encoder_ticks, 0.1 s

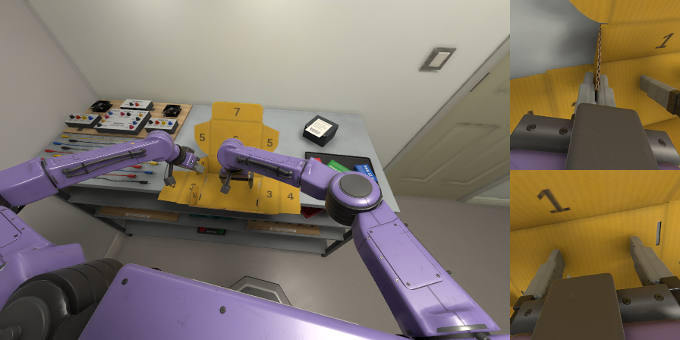R joints 83 -16 78 56 -70 -89 93, 488 167 866, 12 2 -99, 12 -99 0, 94. L joints 113 80 50 115 -78 -57 40, 495 326 907, 34 -23 -91, -19 -97 17, 7. Torso joints 766. Base. Head 13 53. Camera 118 16 1474, 59 13 -80, 22 -98 0
2992,1866,2936,2683,1248,1031,3111,94,3339,2959,2621,3353,1161,1396,2501,7,766,0,0,2048,2191,2651

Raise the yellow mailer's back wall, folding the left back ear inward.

2977,1859,2927,2666,1238,1043,3102,94,3320,2909,2623,3407,1021,1316,2786,6,766,0,0,2048,2190,2650
